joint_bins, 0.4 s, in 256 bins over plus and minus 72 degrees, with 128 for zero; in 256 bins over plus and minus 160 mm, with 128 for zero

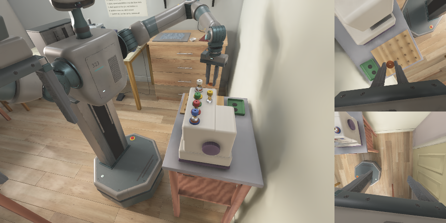R joints -3 123 30 107 -50 102 -149, 405 -446 472, 0 0 -100, 0 -100 0, 128. L joints 116 53 -118 113 -78 78 136, 551 310 188, 0 0 -100, -99 16 0, 29. Torso joints 625. Base. Camera 710 -507 693, -37 66 -66, 90 43 -7

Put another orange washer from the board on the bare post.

128 128 128 128 128 128 128 255 136 117 137 124 141 137 129 46 128 128 128 128
